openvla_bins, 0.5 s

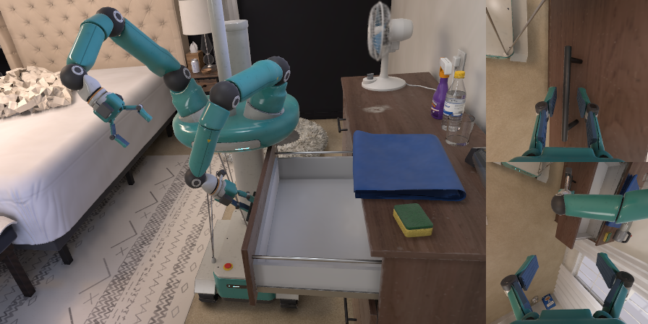R -307 -85 1076, 72 66 23, 70 -68 -23, 96. L 24 151 1316, 79 43 44, 61 -62 -49, 36. Camera 1480, -12 -87 -48

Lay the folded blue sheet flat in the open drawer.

128 128 128 128 128 128 255 109 82 100 122 116 164 97
